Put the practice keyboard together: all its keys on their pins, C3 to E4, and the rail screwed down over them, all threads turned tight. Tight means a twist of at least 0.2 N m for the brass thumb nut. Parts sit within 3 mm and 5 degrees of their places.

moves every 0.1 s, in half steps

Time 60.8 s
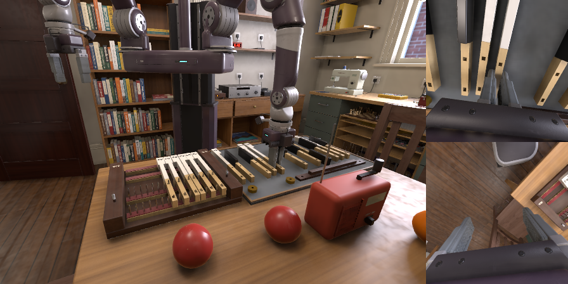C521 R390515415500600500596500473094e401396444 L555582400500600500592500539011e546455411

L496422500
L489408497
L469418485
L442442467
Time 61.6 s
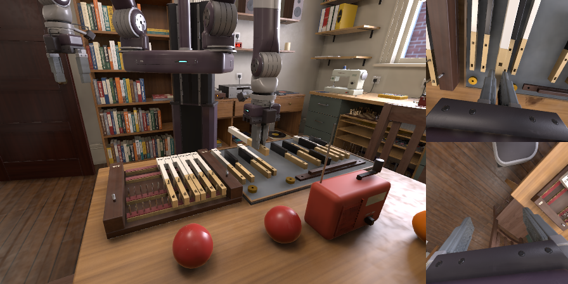C521 R390515415500600500596500473094e401396444 L534560388501600501592499539011e527436406

L404498446
L405500448
L404500446498500501500
L404500446
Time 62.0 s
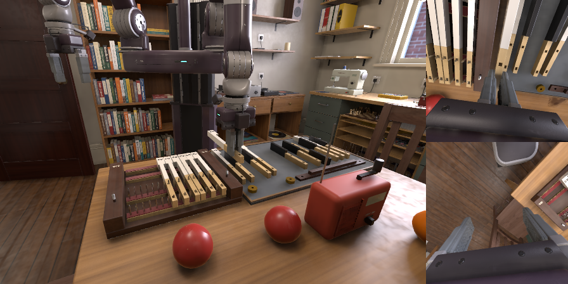C521 R390515415500600500596500473094e401396444 L513560377501600500592499539011e511438400

L403500445
L405500444
L406500446
L406500446
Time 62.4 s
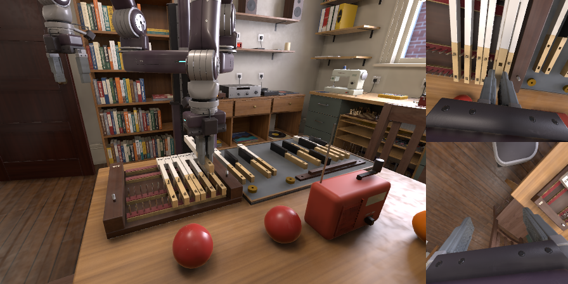C521 R389515415500600500596500473094e401396444 L493561365501600500592499539011e498441396

L404500446
L406500446
L416508452
L433522463
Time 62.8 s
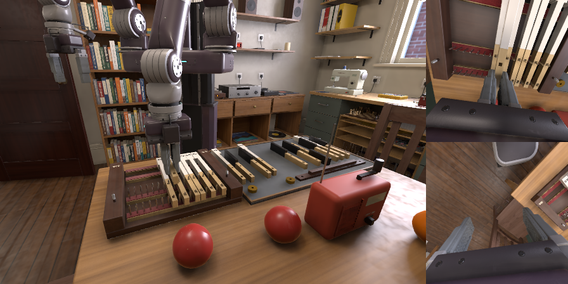C521 R389515415500600500596500473094e401396444 L476561355501600501592499539011e487448392

L457524478499500503500
L482512491
hold
L501498502
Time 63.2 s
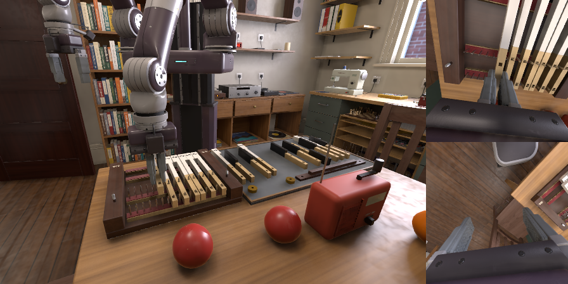C521 R389515415500600500596500473094e401396444 L468565350500600501592500539011e484453391

hold
L501504502
L504512503501498502500
L504518503
